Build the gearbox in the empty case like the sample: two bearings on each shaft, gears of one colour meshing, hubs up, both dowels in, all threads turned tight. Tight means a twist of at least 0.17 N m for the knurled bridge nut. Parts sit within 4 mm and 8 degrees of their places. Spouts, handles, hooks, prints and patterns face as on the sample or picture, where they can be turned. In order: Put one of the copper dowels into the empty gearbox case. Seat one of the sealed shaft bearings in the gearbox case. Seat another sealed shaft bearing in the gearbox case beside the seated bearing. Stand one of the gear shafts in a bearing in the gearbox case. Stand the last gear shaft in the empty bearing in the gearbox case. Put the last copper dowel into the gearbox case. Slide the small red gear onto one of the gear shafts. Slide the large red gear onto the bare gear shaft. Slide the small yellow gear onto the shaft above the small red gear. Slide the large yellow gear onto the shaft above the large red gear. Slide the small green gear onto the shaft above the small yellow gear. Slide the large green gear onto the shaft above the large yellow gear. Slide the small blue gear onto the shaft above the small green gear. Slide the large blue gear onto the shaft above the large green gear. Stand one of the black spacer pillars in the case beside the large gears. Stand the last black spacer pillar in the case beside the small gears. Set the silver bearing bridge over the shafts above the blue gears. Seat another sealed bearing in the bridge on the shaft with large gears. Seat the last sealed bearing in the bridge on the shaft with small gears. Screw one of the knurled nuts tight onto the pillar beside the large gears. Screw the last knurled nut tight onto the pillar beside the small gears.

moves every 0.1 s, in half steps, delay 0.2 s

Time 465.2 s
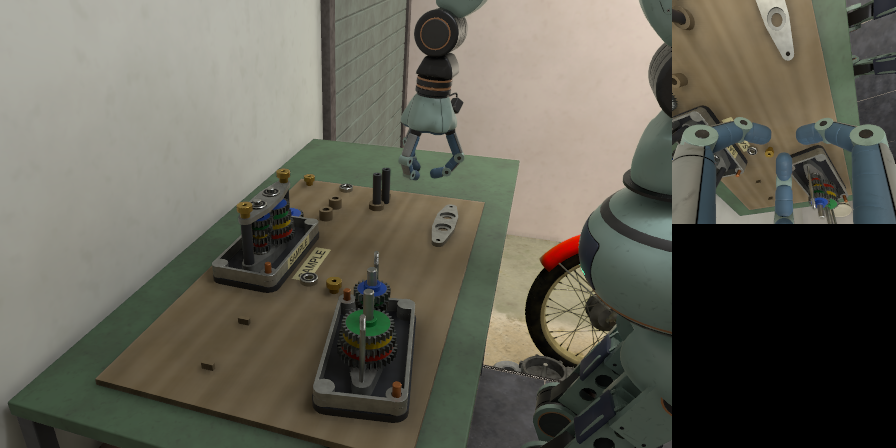C527 R538602498492600499534502406029t500477632i520511632m481511633e590468481

hold
hold
R478500517500504500500t500498500i503502500m497502499
R452498535500508500500
R431500551501510498500
R419500561501512498500
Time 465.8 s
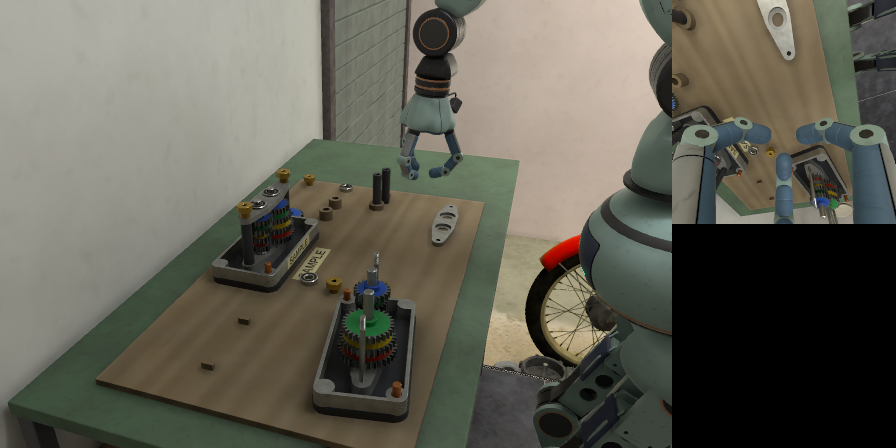C527 R534602500492600499532502405032t500476632i521512632m480512632e587470483

R414498563500514500500
R414498563500514500500
R411498564500512500500
R411500564500512500500
R410504566500514500500
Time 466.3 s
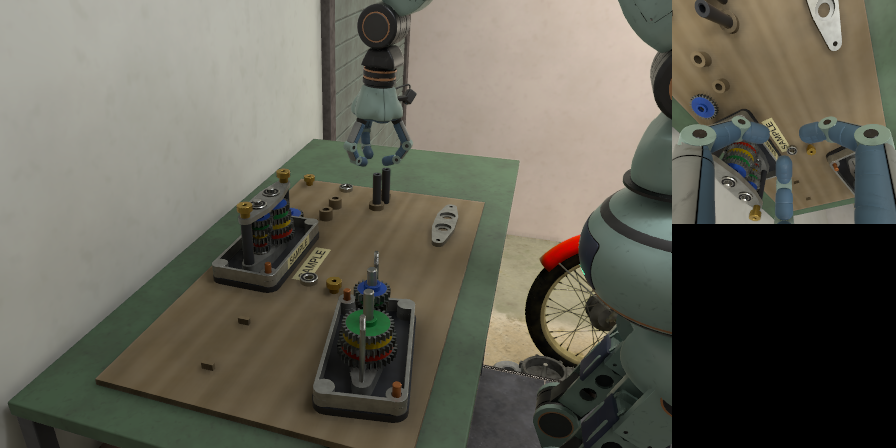C527 R512602516494600499521501402035t500475632i522513632m478513632e573482491

R412510567500514500500
R414520563500512500500
R417534560502512501500
R425552555502512501500
R432566549500510500500
